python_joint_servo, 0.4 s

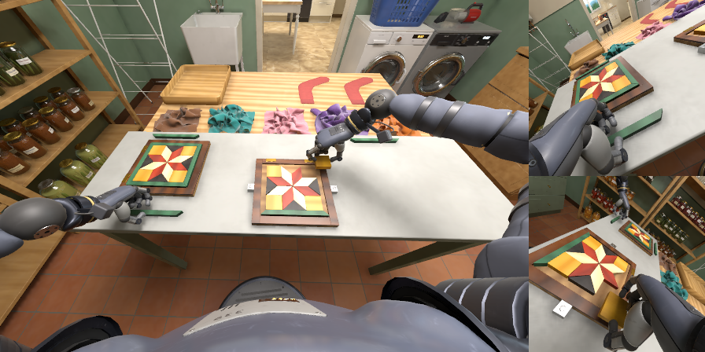R joints 95 61 -106 95 126 -59 -61, 496 -246 54, -6 0 -100, 12 99 -1, 28, tips 17 18 107, 16 77 108, 6 45 63, -10 42 56, -22 42 52. L joints 69 96 -91 134 57 -37 48, 391 315 20, -2 -20 -98, -99 13 0, 10, tips 18 -29 106, 18 -65 108, 7 -44 74, -10 -40 66, -21 -39 60. Torso joints 659. Camera 124 -8 502, 60 -6 -80, -11 -99 0
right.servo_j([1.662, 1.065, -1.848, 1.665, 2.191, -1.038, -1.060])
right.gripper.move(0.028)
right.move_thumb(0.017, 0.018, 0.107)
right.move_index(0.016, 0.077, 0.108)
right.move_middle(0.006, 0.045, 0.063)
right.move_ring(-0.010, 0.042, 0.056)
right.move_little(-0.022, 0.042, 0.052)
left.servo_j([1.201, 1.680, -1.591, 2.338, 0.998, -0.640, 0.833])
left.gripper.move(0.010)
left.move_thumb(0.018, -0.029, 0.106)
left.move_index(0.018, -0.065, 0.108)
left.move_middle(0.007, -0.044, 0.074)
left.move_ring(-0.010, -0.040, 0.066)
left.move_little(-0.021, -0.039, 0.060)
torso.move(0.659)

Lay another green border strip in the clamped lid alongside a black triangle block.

right.servo_j([1.672, 1.014, -1.904, 1.752, 2.162, -0.918, -0.947])
right.gripper.move(0.012)
right.move_thumb(0.016, 0.024, 0.105)
right.move_index(0.017, 0.069, 0.106)
right.move_little(-0.022, 0.042, 0.051)
left.servo_j([1.205, 1.684, -1.585, 2.342, 1.009, -0.646, 0.827])
left.gripper.move(0.011)
left.move_ring(-0.010, -0.040, 0.065)
left.move_little(-0.021, -0.039, 0.059)
torso.move(0.657)
